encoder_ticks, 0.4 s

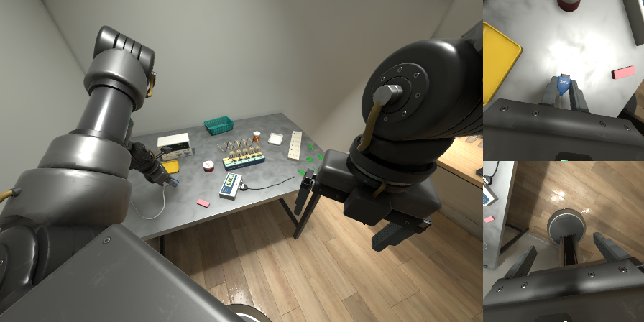R joints 136 8 -87 123 -68 42 -145, 316 -29 339, 0 0 -100, 0 -100 0, 110. L joints 121 29 128 120 53 -7 -71, 384 532 59, 37 -11 -92, -34 -94 -2, 24. Torso joints 707. Base. Camera 123 42 591, 65 37 -66, 49 -87 0
3598,2138,1061,3451,1275,2530,403,110,3421,2374,3502,3412,2647,1967,1241,24,707,0,0,2048

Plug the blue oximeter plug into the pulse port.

3597,2139,1060,3451,1275,2529,403,110,3407,2266,3547,3383,2529,1846,1653,0,708,0,0,2048
